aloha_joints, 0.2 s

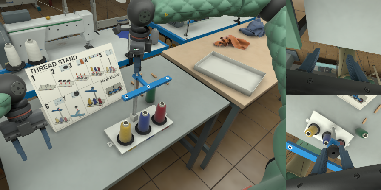R joints 124 37 -106 112 -63 86 -156, 664 -78 324, 0 -1 -100, 72 -69 0, 27. L joints 99 63 -94 114 -64 107 -125, 607 339 182, -43 0 -90, 0 -100 0, 63. Torso joints 543. Base. Camera 164 304 745, 57 -48 -67, -59 -80 8
[1.730, 1.092, -1.639, 1.994, -1.116, 1.873, -2.184, 0.57, 2.169, 0.640, -1.851, 1.950, -1.103, 1.494, -2.729, 0.25, 0.543, 0.000, 0.000, 0.000]

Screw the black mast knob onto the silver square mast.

[1.730, 1.091, -1.639, 1.993, -1.116, 1.873, -2.184, 0.57, 2.161, 0.642, -1.854, 1.956, -1.113, 1.487, -2.726, 0.17, 0.543, 0.000, 0.000, 0.000]
